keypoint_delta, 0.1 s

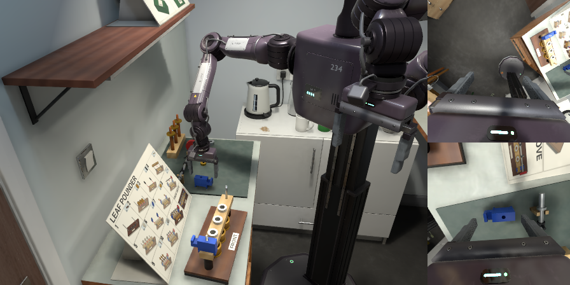R -77 847 1144, 0 100 0, -96 0 27, 100. L 273 355 530, 0 100 0, -62 0 78, 110. Base. Camera 930, -2 52 85, 100 4 0

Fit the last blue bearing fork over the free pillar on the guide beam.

R499520502501499498501500498 L500500500499500500499501500 B500500500
